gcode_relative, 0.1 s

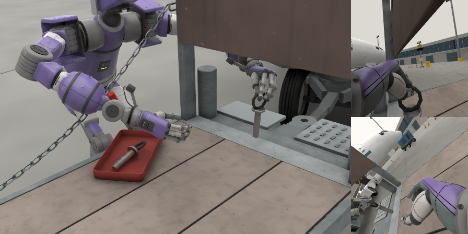R 684 -51 686, 2 96 -27, 97 -9 -22, 46, tips 15 16 124, 21 77 125, 4 77 125, -12 78 122. L 767 218 728, 52 -56 -64, -81 -7 -59, 0, tips 13 -38 124, 21 -48 125, 4 -52 124, -13 -47 122. Camera 1683 -774 1280, -74 52 -42, 59 81 -5

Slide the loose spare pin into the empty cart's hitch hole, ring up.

T1 G91 G1 X-2.7 Y-3.8 Z1.2 A0.0 B0.0 C0.0 S46.7
T2 G91 G1 X-2.2 Y22.6 Z1.2 A0.8 B0.5 C0.6 S0.0
T2 M100 (thumb) 0.2 -1.4 -0.2
T2 M100 (index) 0.1 1.7 0.1
